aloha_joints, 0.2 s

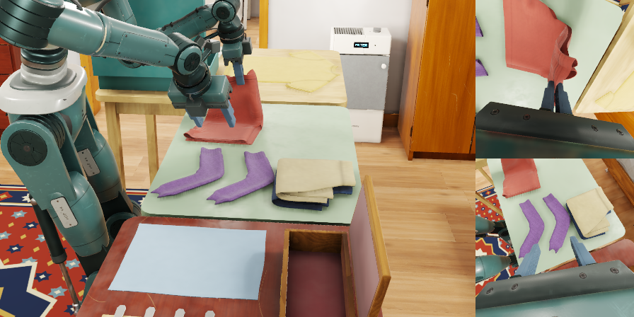R joints 68 84 -98 127 -97 34 -34, 357 -237 935, 28 51 -81, 94 -33 12, 59. L joints 14 6 -20 109 -4 -114 8, 427 189 880, 18 19 -97, 14 97 22, 5. Torso joints 469. Base. Camera 360 -1423 1414, 3 90 -43, 100 -4 0
[0.239, 0.103, -0.343, 1.908, -0.071, -1.989, 0.135, 0.04, 1.181, 1.459, -1.704, 2.219, -1.698, 0.595, -0.588, 0.54, 0.469, 0.000, 0.000, 0.000]

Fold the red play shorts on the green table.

[0.231, 0.078, -0.427, 1.905, -0.150, -1.974, 0.181, 0.04, 1.181, 1.459, -1.704, 2.218, -1.698, 0.595, -0.588, 0.54, 0.469, 0.000, 0.000, 0.000]
